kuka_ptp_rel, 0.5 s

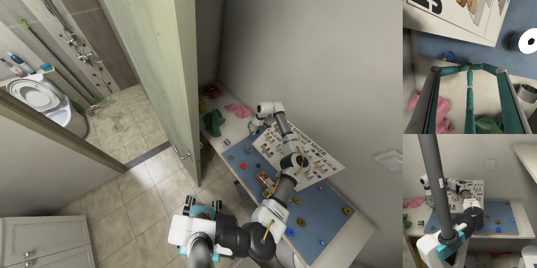R joints 89 37 -82 51 -99 93 80, 705 -311 905, 0 -5 -100, -40 91 -5, 4, tips 0 -8 198, 7 4 199, -8 5 199. Torso joints 320. Base. Camera 97 2 1829, 50 8 -86, 15 -99 -1

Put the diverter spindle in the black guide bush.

PTP_REL {A1 1.11, A2 -0.02, A3 0.21, A4 -0.10, A5 0.13, A6 1.23, A7 -0.15}
GRIP(0.0)
